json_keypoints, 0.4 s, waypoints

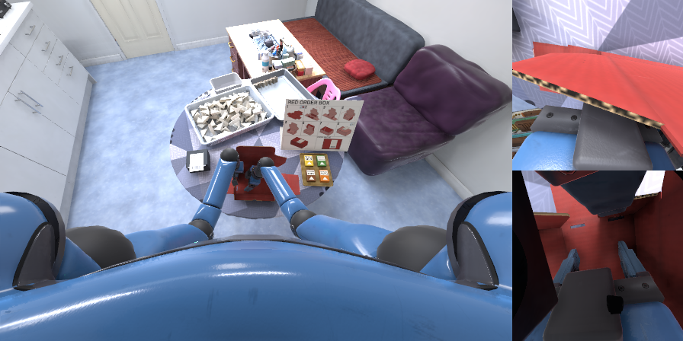R 482 48 19, 1 42 -91, 100 -3 0, 74. L 510 107 76, 15 -1 -99, -3 -100 0, 0. Base. Head 0 62. Camera 89 -1 897, 47 0 -88, 0 -100 0
{"right": {"points": [480.6, -2.3, 128.2, 435.4, 49.5, 19.4, 528.8, 46.7, 19.4]}, "left": {"points": [491.9, 107.8, 194.5, 509.3, 97.0, 75.9, 510.0, 117.0, 75.8]}, "base": [0.0, 0.0, 0.000], "head": [-0.001, 1.082]}

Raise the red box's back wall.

{"right": {"points": [482.6, -0.2, 120.3, 436.9, 51.7, 11.4, 531.1, 48.9, 11.3]}, "left": {"points": [494.9, 109.6, 188.6, 510.9, 98.7, 69.7, 511.6, 118.7, 69.7]}, "base": [-0.1, -0.3, 0.000], "head": [-0.012, 1.081]}
